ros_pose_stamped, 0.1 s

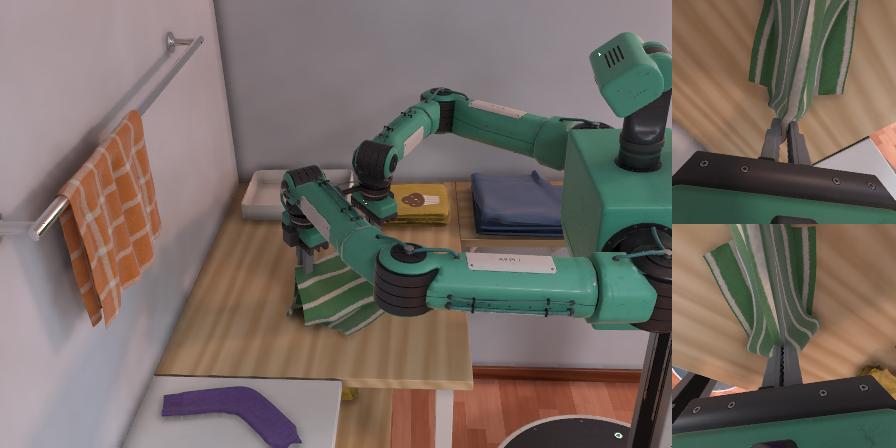R 555 -167 928, 7 -9 -99, 64 -76 11, 2. L 695 -51 928, 8 -9 -99, -63 76 -12, 10. Base. Camera 458 1233 1807, 11 -85 -51, -99 -9 -6
right_pose: {position: {x: 0.5555, y: -0.1666, z: 0.9276}, orientation: {x: 0.938, y: 0.342, z: 0.019, w: 0.054}}
right_gripper: {position: 0.0022}
left_pose: {position: {x: 0.6947, y: -0.0508, z: 0.9285}, orientation: {x: -0.339, y: 0.939, z: -0.057, w: 0.024}}
left_gripper: {position: 0.0100}
base: {forward: 0.0000, left: 0.0000, turn_left: 0.000}

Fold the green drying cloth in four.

right_pose: {position: {x: 0.5589, y: -0.1698, z: 0.9527}, orientation: {x: 0.935, y: 0.341, z: 0.031, w: 0.092}}
right_gripper: {position: 0.0026}
left_pose: {position: {x: 0.6978, y: -0.0536, z: 0.9526}, orientation: {x: -0.339, y: 0.936, z: -0.092, w: 0.035}}
left_gripper: {position: 0.0059}
